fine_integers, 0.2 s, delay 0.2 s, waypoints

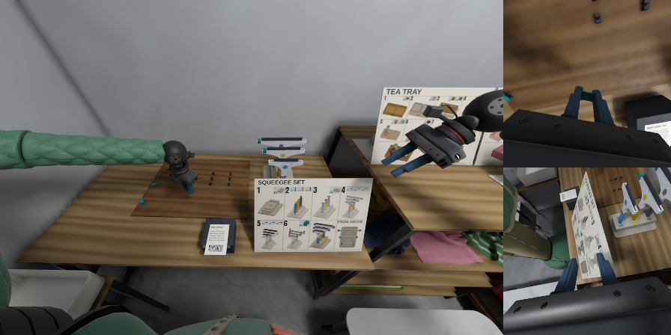R 532 -349 375, -5 61 -79, 100 9 0, 36. L 594 340 115, 0 0 -100, -38 -93 0, 22. Base. Camera 142 8 697, 73 8 -68, 11 -99 0
53234,-34923,37503,-17486,-19046,-6011,3570,59413,34032,11453,-30802,6016,-42,2227,0,0,0

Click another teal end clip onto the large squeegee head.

53136,-34895,37606,-17411,-19164,-5900,3570,62710,23294,16729,-29361,11015,0,26,1,1,-7
